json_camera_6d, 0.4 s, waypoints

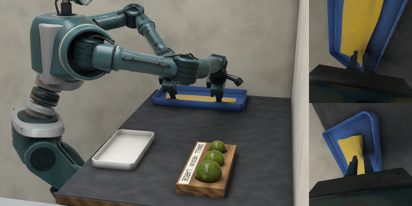R 262 -19 2075, 14 62 77, -21 78 -59, 18. L 79 -34 2120, 15 62 77, -21 78 -59, 18. Base. Camera 606, 0 -96 -28
{"right": {"position": [0.262, -0.019, 2.075], "rotation": [0.967, 0.078, -0.242, -0.210, 0.781, -0.588], "gripper": 0.018}, "left": {"position": [0.079, -0.034, 2.120], "rotation": [0.966, 0.068, -0.250, -0.208, 0.778, -0.593], "gripper": 0.018}, "base": [0.000, 0.000, 0.000]}

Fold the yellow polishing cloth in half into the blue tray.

{"right": {"position": [0.253, -0.063, 2.024], "rotation": [0.969, 0.078, -0.234, -0.213, 0.744, -0.634], "gripper": 0.058}, "left": {"position": [0.070, -0.078, 2.069], "rotation": [0.966, 0.066, -0.251, -0.215, 0.746, -0.630], "gripper": 0.058}, "base": [0.000, 0.000, 0.000]}
